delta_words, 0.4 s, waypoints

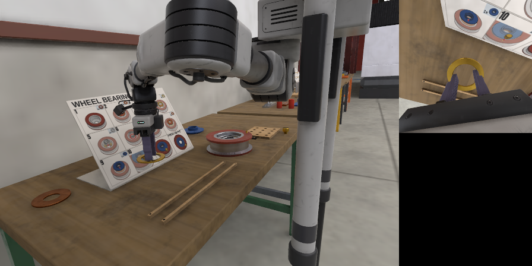R -160 225 648, -2 100 -1, 4 1 100, 35. Base. Camera 324, -2 25 97, 100 7 0

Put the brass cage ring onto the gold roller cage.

R left 1 tipaway 0 open 3 B500501500
